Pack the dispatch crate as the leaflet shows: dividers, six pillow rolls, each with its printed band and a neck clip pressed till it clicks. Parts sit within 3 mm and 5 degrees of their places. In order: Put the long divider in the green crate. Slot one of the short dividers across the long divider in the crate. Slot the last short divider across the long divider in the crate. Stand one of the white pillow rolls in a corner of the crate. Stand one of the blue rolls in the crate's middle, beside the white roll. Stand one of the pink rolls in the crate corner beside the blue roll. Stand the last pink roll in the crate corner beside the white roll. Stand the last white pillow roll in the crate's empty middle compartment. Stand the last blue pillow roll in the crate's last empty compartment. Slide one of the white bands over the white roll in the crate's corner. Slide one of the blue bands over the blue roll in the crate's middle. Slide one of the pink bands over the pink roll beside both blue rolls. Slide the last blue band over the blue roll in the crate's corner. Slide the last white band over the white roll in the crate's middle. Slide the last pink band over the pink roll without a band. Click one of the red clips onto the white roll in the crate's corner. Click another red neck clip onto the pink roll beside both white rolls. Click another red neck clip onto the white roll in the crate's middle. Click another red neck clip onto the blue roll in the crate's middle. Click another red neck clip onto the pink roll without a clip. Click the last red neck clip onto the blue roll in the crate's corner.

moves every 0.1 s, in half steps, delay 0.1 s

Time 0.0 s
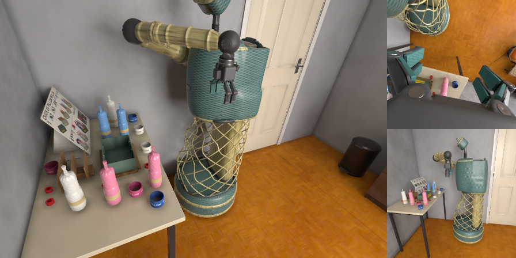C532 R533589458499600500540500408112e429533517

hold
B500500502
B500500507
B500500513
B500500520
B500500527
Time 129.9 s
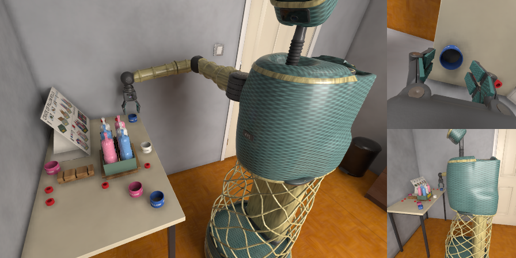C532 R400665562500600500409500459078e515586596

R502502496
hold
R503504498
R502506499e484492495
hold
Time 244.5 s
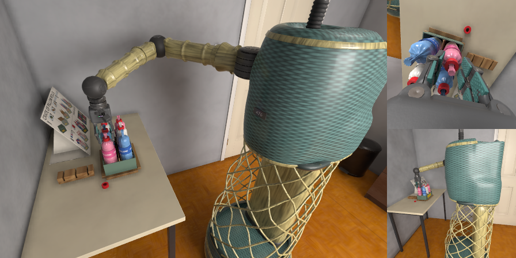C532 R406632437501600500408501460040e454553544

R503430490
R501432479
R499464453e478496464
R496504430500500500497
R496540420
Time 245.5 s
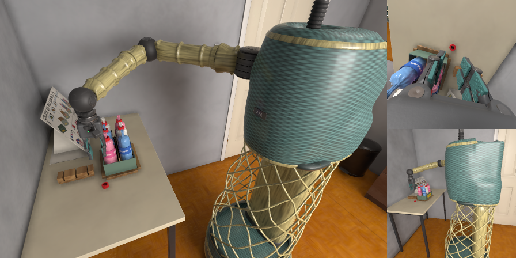C532 R405637412501600500408501460037e443554524

R501604492e494550479
R500600497e497548482
R502588499
R503576500
R501554502
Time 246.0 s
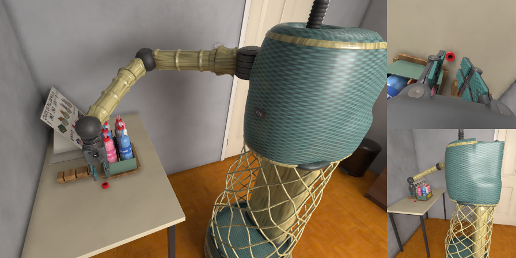C532 R405663410501600500408501460037e441565517

R501532504
R501512502
hold
hold
R500500500
hold
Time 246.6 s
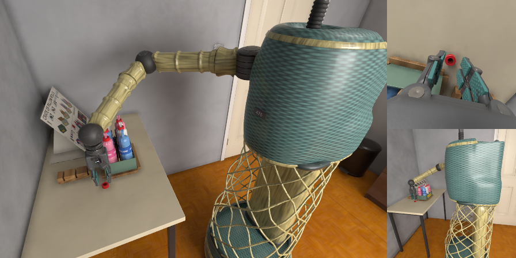C532 R405669410500600500408500460037e441568516

hold
hold
R502514503
R502530506
R501538504
R500536503
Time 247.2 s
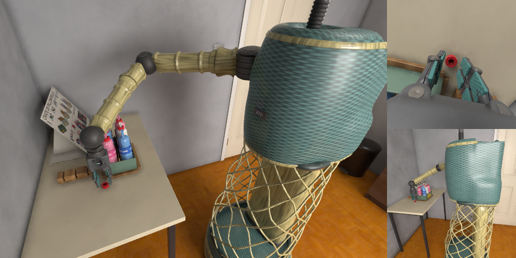C532 R405674411500600500408500460037e441570516

R500526500
R502516499
Re502512499
hold
hold
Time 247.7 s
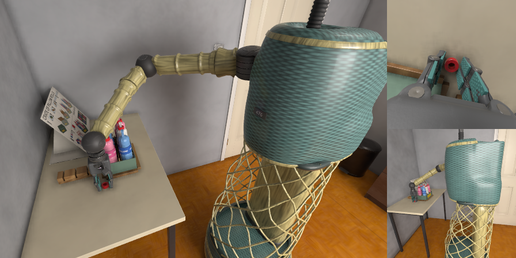C532 R405679411500600500408500460037e441573515

R502500499500500500481
hold
hold
R500498500
hold
hold
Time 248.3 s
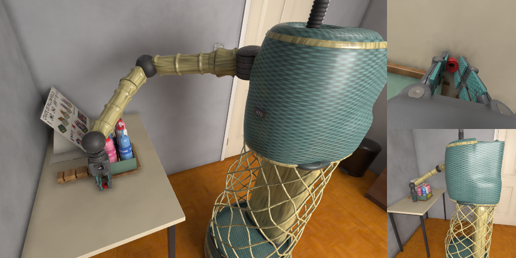C532 R405679411500600500408500460025e442573515

R502500499500500500490
hold
hold
R500498500
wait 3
R502472499
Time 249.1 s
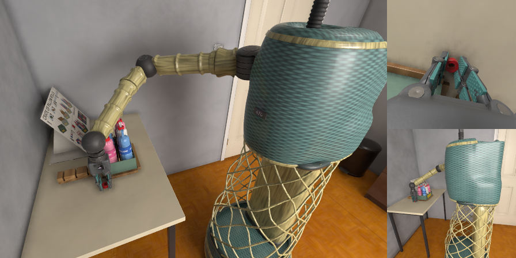C532 R405679412500600500408500460025e442573515

R502442499
R500414500
R501400502
R500394500e504460522
R502392499e505466519
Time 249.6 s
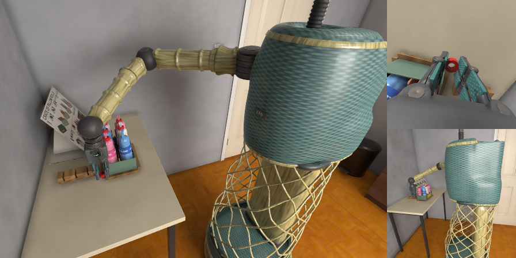C532 R405659412500600499408500460025e442565519

R502392506
R508394514
R515400529
R521408544
R529420561
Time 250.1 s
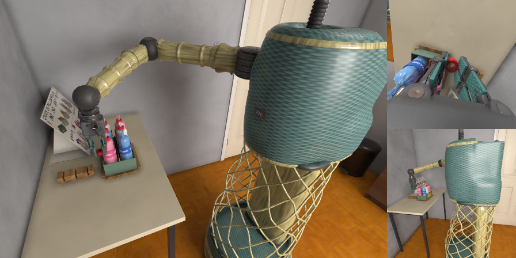C532 R407631416500600499408500460025e445554527

R535434572e539482571
R538448582e547490578
R541458587e553496583
R539468584502500499500e554498577
R533480573e547502562
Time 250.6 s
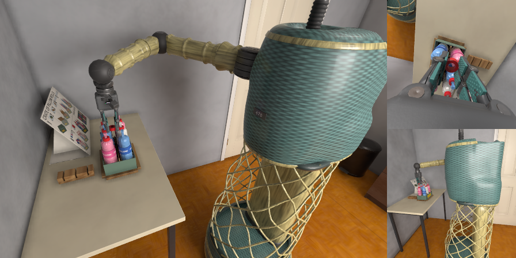C532 R417615437500600499408499460025e456549548

R522496549
R512506526
R506506511
R502502503
hold
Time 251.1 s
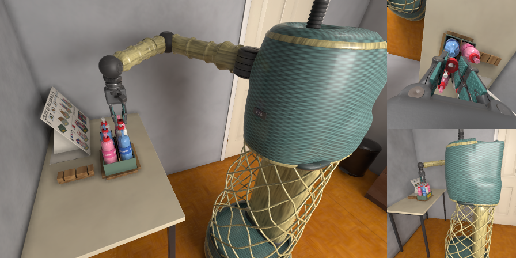C532 R421615447500600500408500460025e464550558

hold
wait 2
R500500497
hold
hold
R502498499
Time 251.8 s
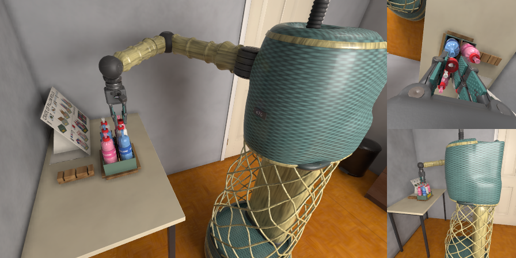C532 R421615447500600500408500460025e464550558

hold
hold
R501498502
hold
R501498502
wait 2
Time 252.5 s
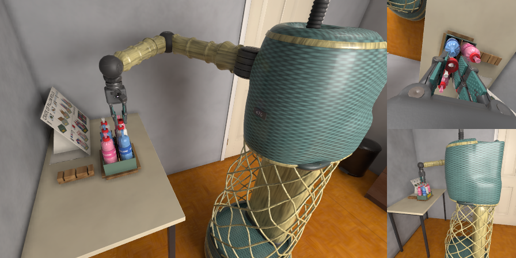C532 R421615447500600500408500460025e464550559

hold
R506516488
R509532478
R507536482
R504534492
R502530499
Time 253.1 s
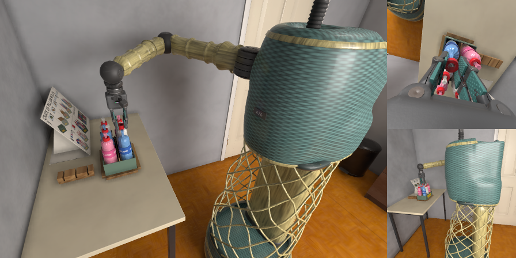C532 R422620444501600500408501460025e462551556

R502528499
R502528499
R502528499
R502530499
R502532499
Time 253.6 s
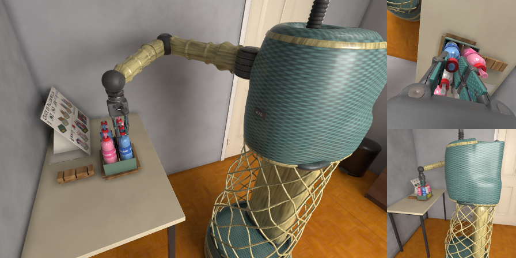C532 R422629444501600500408501460025e462552556

R500522500
hold
hold
R500506500
R500500500500500500515
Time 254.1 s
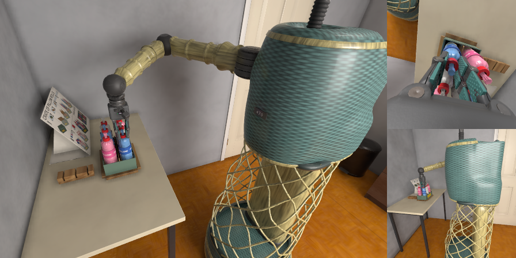C532 R422632444500600500408500460025e462553555

hold
hold
hold
hold
hold
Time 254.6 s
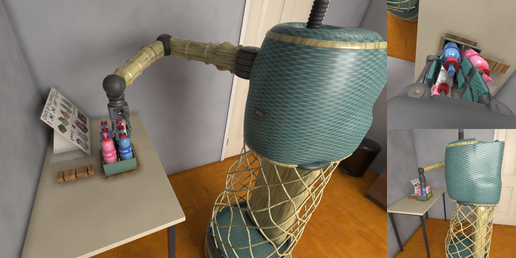C532 R422632444500600500408500460040e462553555

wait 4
R502476499
R502450499
R504426499e506490508
R506412501
R506408501
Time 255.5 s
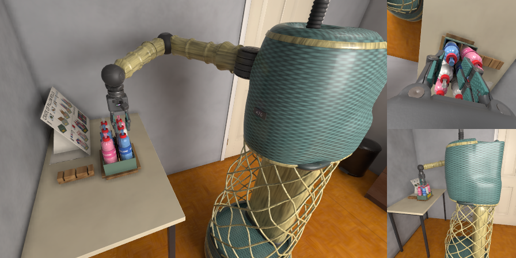C532 R423620444500600500408500460040e463551557

R503408500502500499540
R504418502502500499540
R504434502500500500540
R504454502500500500540
R502472499502500499534
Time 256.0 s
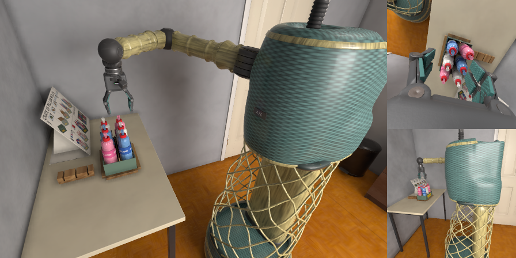C532 R424598445500600499408500460086e464545558

R500488497
hold
hold
hold
hold
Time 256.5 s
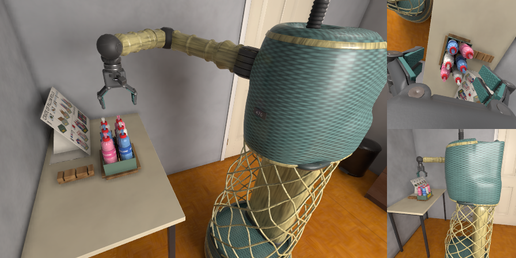C532 R424596445501600500408501460112e464544558

hold
hold
hold
hold
hold
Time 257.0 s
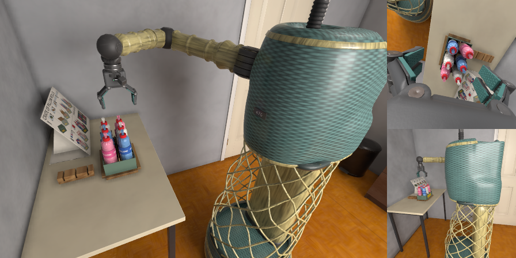C532 R424596445501600500408501460112e464544558

hold
hold
hold
hold
hold
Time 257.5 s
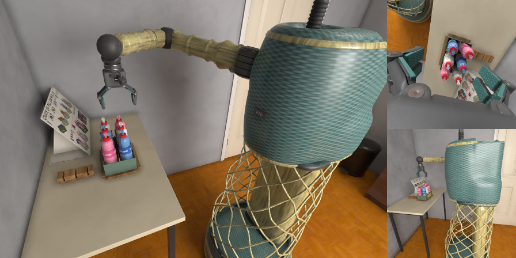C532 R424596445501600500408501460112e464544558

done
